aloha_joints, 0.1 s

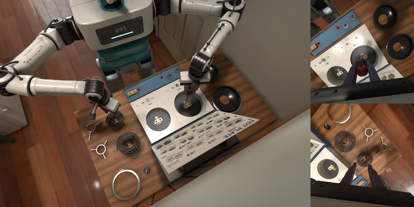R joints 108 44 -104 115 -78 83 -66, 400 -170 973, -1 0 -100, -71 -71 0, 45. L joints 102 53 -100 111 96 -87 39, 429 236 955, 1 0 -100, 30 95 0, 32. Torso joints 367. Base. Camera 752 -65 1809, -35 12 -93, 36 93 -1
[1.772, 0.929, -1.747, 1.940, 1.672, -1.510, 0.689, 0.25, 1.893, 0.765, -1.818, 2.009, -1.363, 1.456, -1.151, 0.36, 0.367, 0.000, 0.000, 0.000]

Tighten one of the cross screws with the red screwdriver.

[1.776, 0.930, -1.752, 1.939, 1.676, -1.505, 0.170, 0.18, 1.896, 0.764, -1.816, 2.006, -1.358, 1.460, -1.153, 0.36, 0.365, 0.000, 0.000, 0.000]
